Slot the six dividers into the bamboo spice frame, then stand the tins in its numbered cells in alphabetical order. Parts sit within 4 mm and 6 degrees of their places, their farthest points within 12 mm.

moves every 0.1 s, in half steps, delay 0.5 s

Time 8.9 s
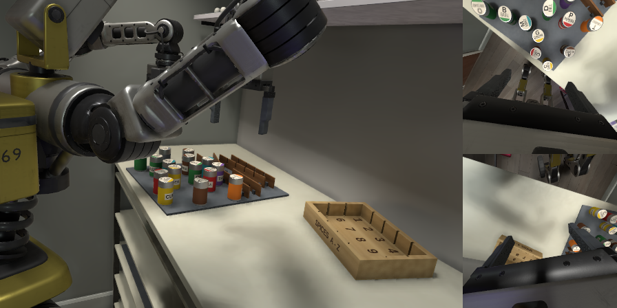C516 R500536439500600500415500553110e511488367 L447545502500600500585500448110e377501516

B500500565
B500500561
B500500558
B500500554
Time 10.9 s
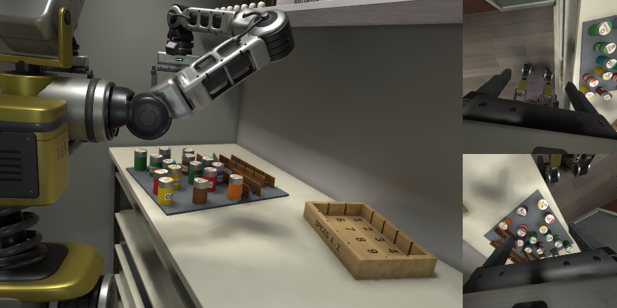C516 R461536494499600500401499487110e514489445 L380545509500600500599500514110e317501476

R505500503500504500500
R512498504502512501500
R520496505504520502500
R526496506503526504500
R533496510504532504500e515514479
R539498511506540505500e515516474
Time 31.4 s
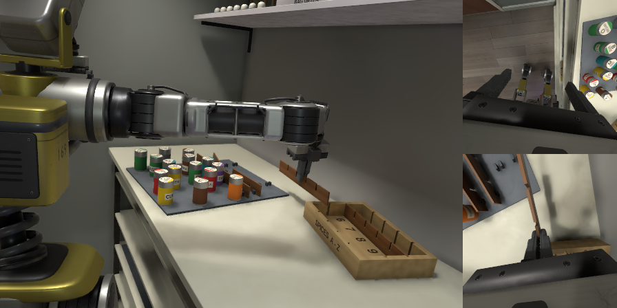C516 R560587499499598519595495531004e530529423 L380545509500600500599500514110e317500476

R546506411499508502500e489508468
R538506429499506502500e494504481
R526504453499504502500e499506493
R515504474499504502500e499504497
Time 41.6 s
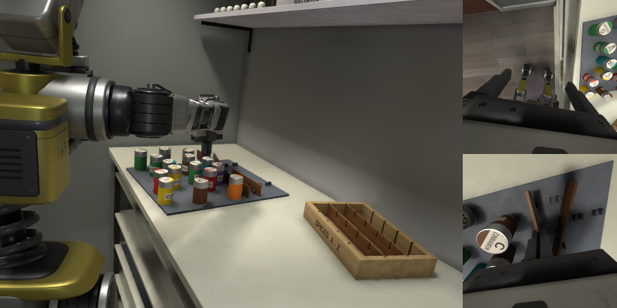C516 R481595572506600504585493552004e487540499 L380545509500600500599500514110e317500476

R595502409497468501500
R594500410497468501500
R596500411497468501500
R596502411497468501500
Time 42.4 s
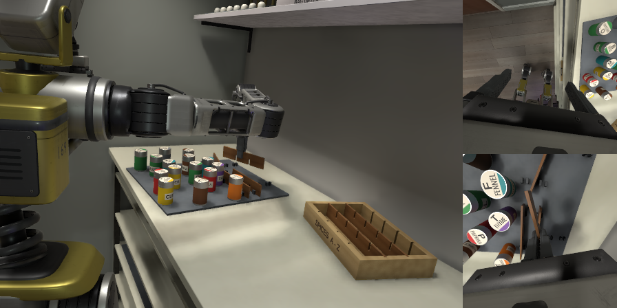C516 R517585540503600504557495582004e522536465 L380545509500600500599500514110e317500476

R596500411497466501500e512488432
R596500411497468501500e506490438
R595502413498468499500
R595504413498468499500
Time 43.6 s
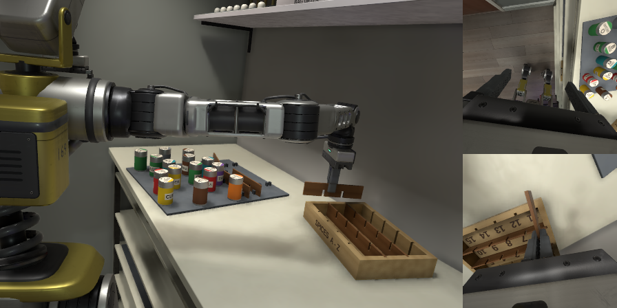C516 R578587483500600501489499599004e531528428 L380545509500600500599500514110e317500476

hold
hold
R500512500
R500522500502500501500
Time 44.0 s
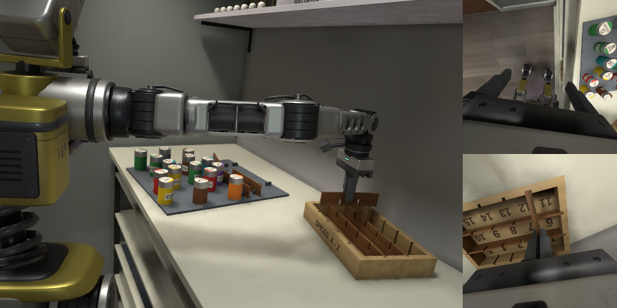C516 R584589478500600500482500598004e531529429 L380545509500600500599500514110e317500476

R499524502
R499520502
R500514500
R501510498
hold
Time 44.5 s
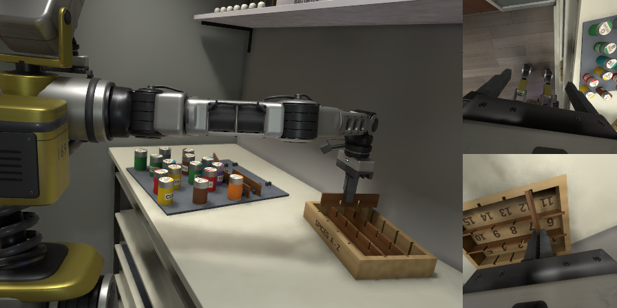C516 R584590477500600500482500598004e531529429 L380545509500600500599500514110e317500476

hold
hold
R500510500
R500522500
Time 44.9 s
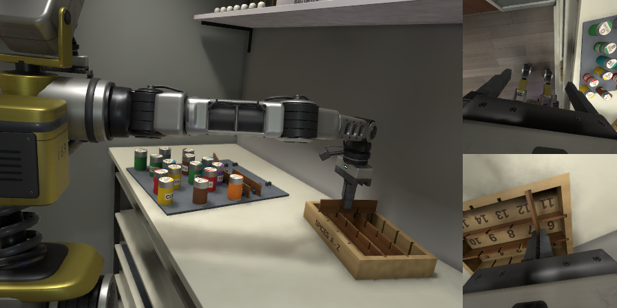C516 R584594478500600500482500598004e531529429 L380545509500600500599500514110e317500476

R500532500
R500534500
R500532500
R500528500
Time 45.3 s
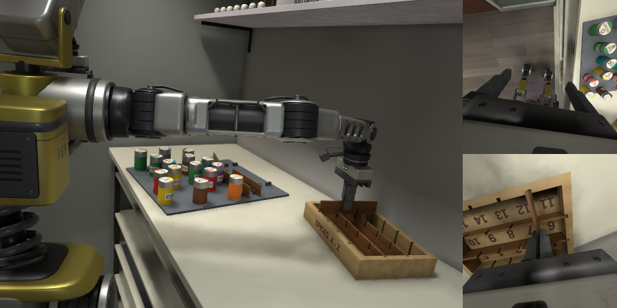C516 R584595478500600500482500598004e531529429 L380545509500600500599500514110e317500476

R500520500
R500518500
hold
hold
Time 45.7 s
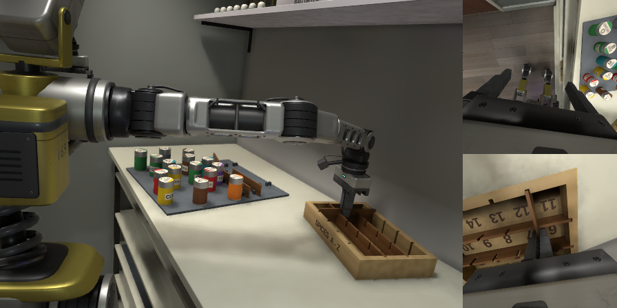C516 R583602478500600500482500598004e531530431 L380545509500600500599500514110e317500476

R500510500498500499514
R500502500e503506495
R502498501
hold
hold
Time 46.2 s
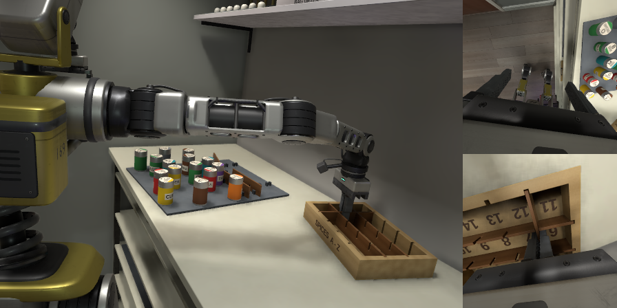C516 R583603478500600501482499598004e531530431 L380545509500600500599500514110e317500476

hold
hold
hold
R500484500
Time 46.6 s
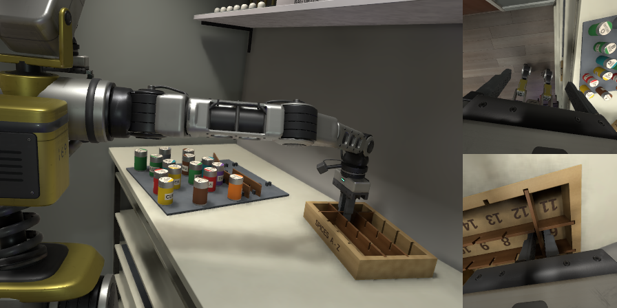C516 R583603478500600500482500598018e531531431 L380545509500600500599500514110e317500476

R499464502
R493436505500504500500
R479418514500510500500
R446436536500524500500
R414468560500538500500
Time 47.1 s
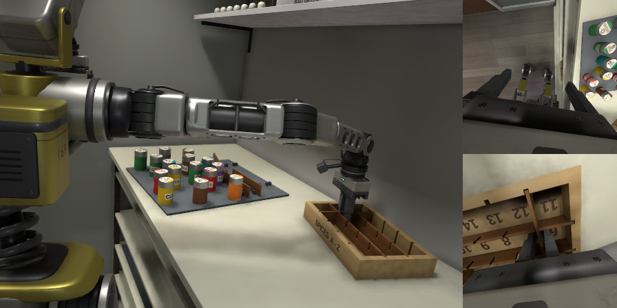C516 R584601478500600500482500598018e531531430 L380545509500600500599500514110e317500476

R398490570499544502500e500504500
R395498571499546502500
R395500573500548500500
R395502571500548500500
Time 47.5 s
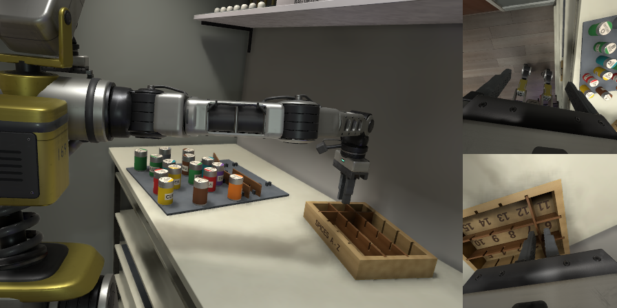C516 R578587482500600501491499600018e531528426 L380545509500600500599500514110e317500476

R395502573501548503500
R397504572501548503500
R397506572500548500500
R397508572500548500500
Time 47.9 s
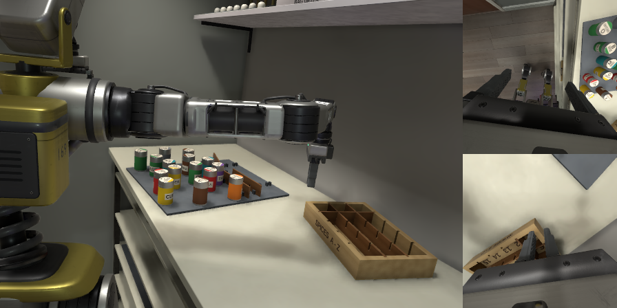C516 R558585495501600500521500598018e531529427 L380545509500600500599500514110e317500476

R401512569500548500500
R408514564502544501500
R422518553502536501500
R439520541500528500500
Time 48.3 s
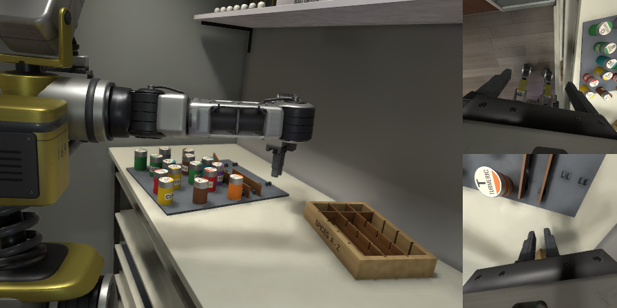C516 R532586513500600500558500582018e530531441 L380545509500600500599500514110e317500476

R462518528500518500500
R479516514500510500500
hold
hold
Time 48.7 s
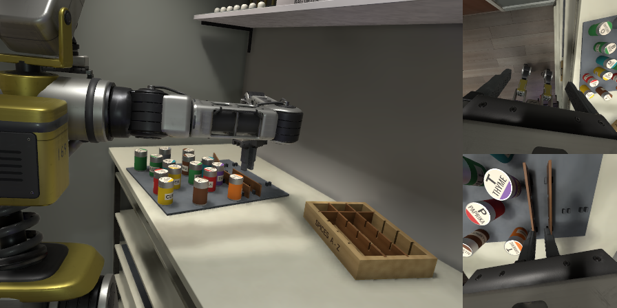C516 R514589526500600500579500562018e528535453 L380545509500600500599500514110e317500476

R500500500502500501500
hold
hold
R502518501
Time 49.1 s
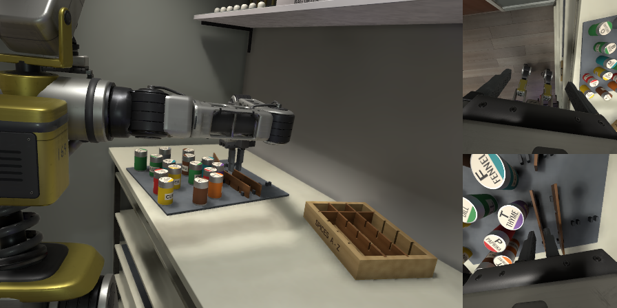C516 R506593531501600500586500551018e525538461 L380545509500600500599500514110e317500476

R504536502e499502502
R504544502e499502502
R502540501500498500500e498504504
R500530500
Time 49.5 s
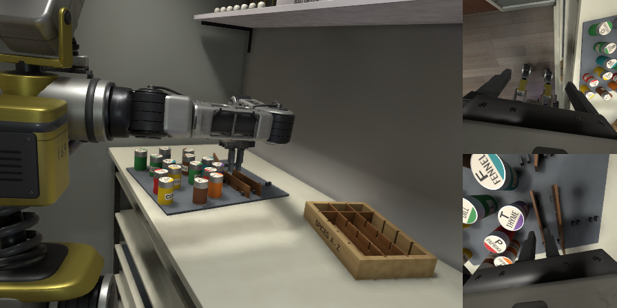C516 R506593531500600500586500551018e525538460 L380545509500600500599500514110e317500476

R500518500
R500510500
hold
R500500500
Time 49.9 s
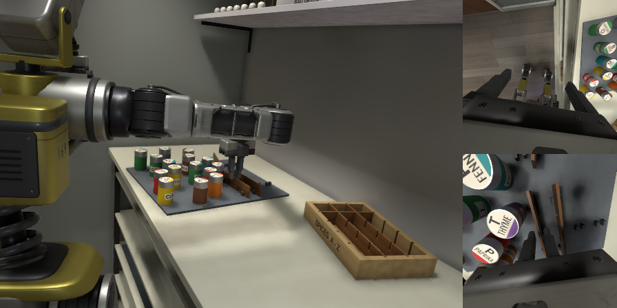C516 R507601531500600500585500552018e524539461 L380545509500600500599500514110e317500476

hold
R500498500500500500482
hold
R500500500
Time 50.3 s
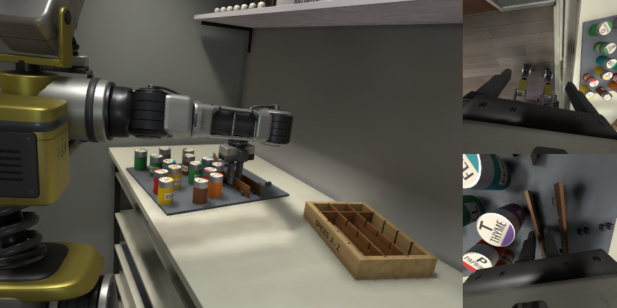C516 R507604531500600500585500552018e524539461 L380545509500600500599500514110e317500476

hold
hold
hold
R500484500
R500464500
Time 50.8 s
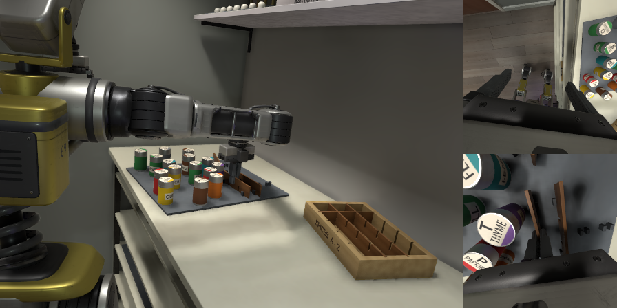C516 R507604531500600500585500552004e524539461 L380545509500600500599500514110e317500476

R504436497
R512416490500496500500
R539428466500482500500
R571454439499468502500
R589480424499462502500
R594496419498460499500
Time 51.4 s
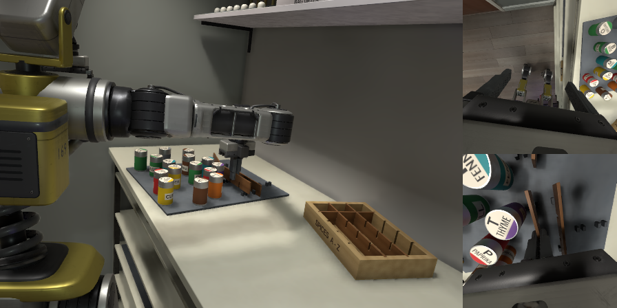C516 R507596531500600500585500552004e525538460 L380545509500600500599500514110e317500476

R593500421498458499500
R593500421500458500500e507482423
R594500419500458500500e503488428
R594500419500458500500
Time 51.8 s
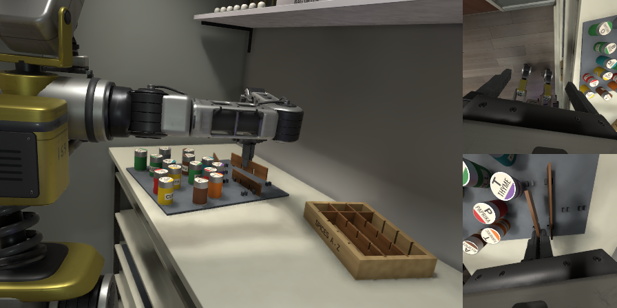C516 R521585519500600500573500568004e529533447 L380545509500600500599500514110e317500476

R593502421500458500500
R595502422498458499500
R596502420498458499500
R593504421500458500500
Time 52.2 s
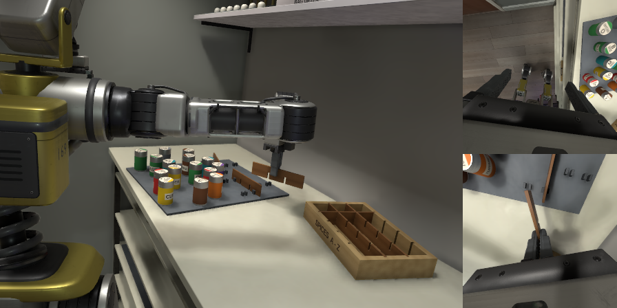C516 R541585502500600500548500588004e531529430 L380545509500600500599500514110e317500476

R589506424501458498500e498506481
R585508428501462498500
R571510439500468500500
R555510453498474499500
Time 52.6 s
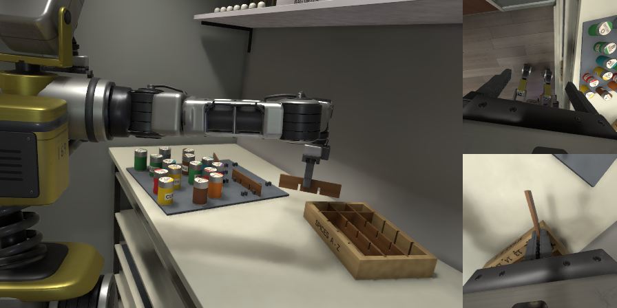C516 R562585484499600500519500598004e530526420 L380545509500600500599500514110e317500476

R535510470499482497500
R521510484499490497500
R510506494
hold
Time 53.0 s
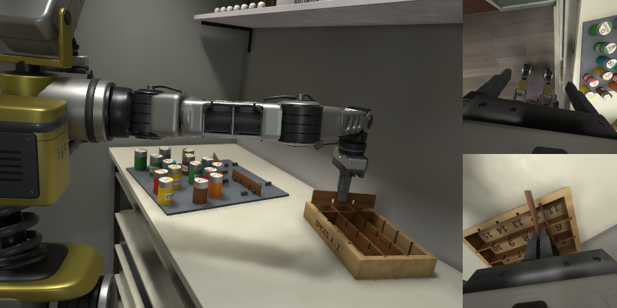C516 R580587468499600501491499600004e529528417 L380545509500600500599500514110e317500476

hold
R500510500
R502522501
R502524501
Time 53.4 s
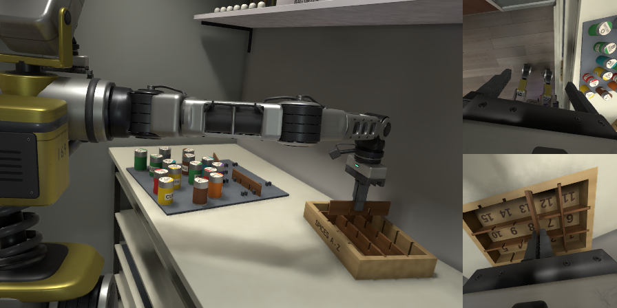C516 R586589464500600500482500598004e530528419 L380545509500600500599500514110e317500476

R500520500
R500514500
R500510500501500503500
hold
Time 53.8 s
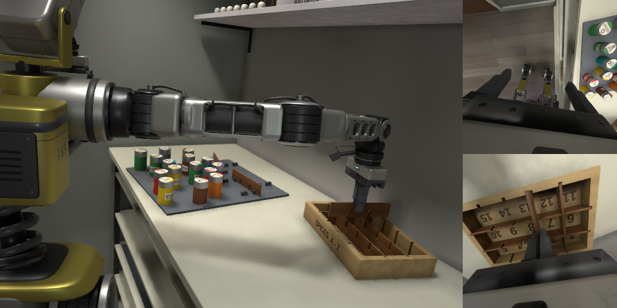C516 R586591464500600500482500598004e530528419 L380545509500600500599500514110e317500476

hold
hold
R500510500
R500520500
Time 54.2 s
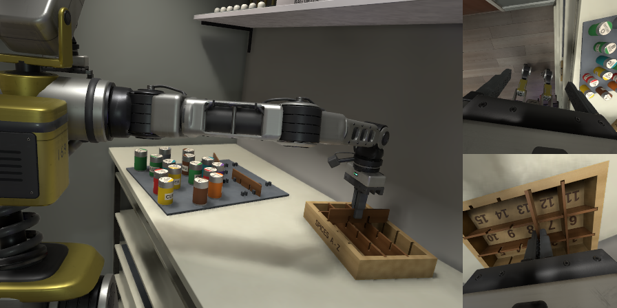C516 R586594464500600500482500598004e530529419 L380545509500600500599500514110e317500476

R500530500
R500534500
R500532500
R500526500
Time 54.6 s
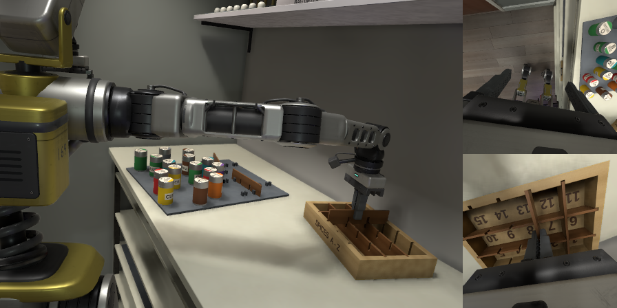C516 R586595464500600500482500598004e530529420 L380545509500600500599500514110e317500476

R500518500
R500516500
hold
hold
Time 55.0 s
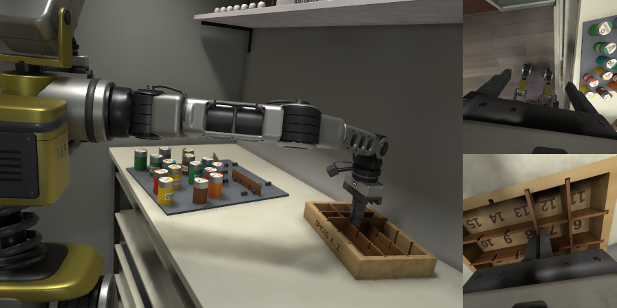C516 R586602464499600500482500598004e530531421 L380545509500600500599500514110e317500476

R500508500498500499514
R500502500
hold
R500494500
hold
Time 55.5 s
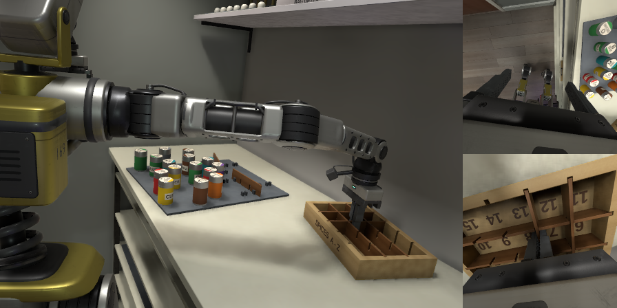C516 R586602464499600500482499598004e530531422 L380545509500600500599500514110e317500476

R500500500
hold
hold
hold
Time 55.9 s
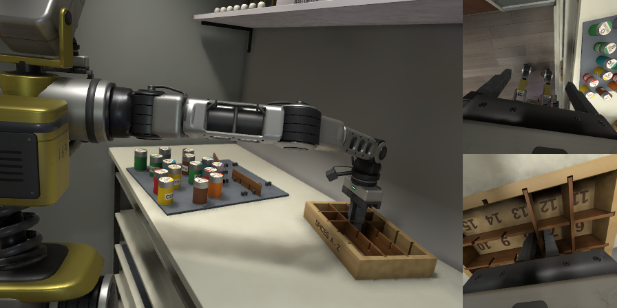C516 R586603464500600500482500598018e530531422 L380545509500600500599500514110e317500476

R500484500
R500462500e500498491
R494434508502502501500e496494485
R483418521502508501500
R457438550499520502500
